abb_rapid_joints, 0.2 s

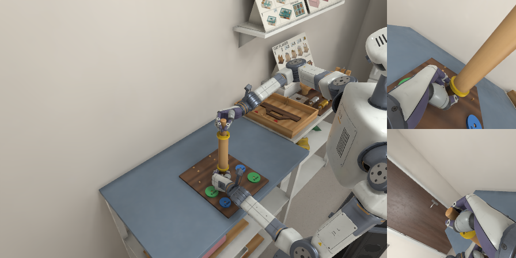R joints 62 70 -79 118 42 1 116, 530 -125 344, 6 98 -17, 100 -6 0, 1, tips 15 38 125, 24 58 126, 6 51 126, -10 40 66, -22 39 60. L joints 26 13 -57 78 54 -12 49, 531 -138 67, -6 -92 -38, -100 7 0, 10, tips 15 -28 124, 15 -61 125, 7 -45 63, -10 -42 56, -22 -41 51. Torso joints 857. Base. Camera 480 733 1009, 16 -77 -61, -99 -16 -5
T_ROB_R: MoveAbsJ [62.0,69.8,-78.8,118.2,42.1,1.0,116.4], vmax, fine, tool0;
T_ROB_R: g_MoveTo 1.2;
T_ROB_R: Set_thumb [15.0,37.9,125.3];
T_ROB_R: Set_index [24.1,57.5,126.1];
T_ROB_R: Set_middle [6.3,50.6,125.8];
T_ROB_R: Set_ring [-9.8,40.3,65.5];
T_ROB_R: Set_little [-21.6,38.8,59.5];
T_ROB_L: MoveAbsJ [25.6,13.2,-56.6,78.4,54.4,-12.3,49.1], vmax, fine, tool0;
T_ROB_L: g_MoveTo 10.4;
T_ROB_L: Set_thumb [15.4,-27.5,123.8];
T_ROB_L: Set_index [15.4,-61.1,125.5];
T_ROB_L: Set_middle [6.7,-44.8,63.0];
T_ROB_L: Set_ring [-10.0,-42.4,56.1];
T_ROB_L: Set_little [-21.6,-41.5,51.3];
Set_torso [856.8];
Set_base [0.0,0.0,0.0];

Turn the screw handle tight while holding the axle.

T_ROB_R: MoveAbsJ [43.5,67.4,-57.8,121.2,38.5,-7.7,115.9], vmax, fine, tool0;
T_ROB_R: g_MoveTo 0.5;
T_ROB_R: Set_thumb [19.0,69.7,108.2];
T_ROB_R: Set_index [20.5,40.6,118.5];
T_ROB_R: Set_middle [4.7,35.8,116.1];
T_ROB_R: Set_ring [-9.8,40.3,62.6];
T_ROB_R: Set_little [-20.6,38.8,56.6];
T_ROB_L: MoveAbsJ [25.6,13.0,-56.5,78.3,54.2,-12.4,49.2], vmax, fine, tool0;
T_ROB_L: g_MoveTo 0.0;
T_ROB_L: Set_thumb [21.0,-63.6,107.9];
T_ROB_L: Set_index [22.5,-27.9,109.2];
T_ROB_L: Set_middle [6.6,-44.9,63.0];
T_ROB_L: Set_ring [-10.1,-42.6,55.7];
T_ROB_L: Set_little [-21.1,-41.5,51.3];
Set_base [0.0,0.1,0.0];
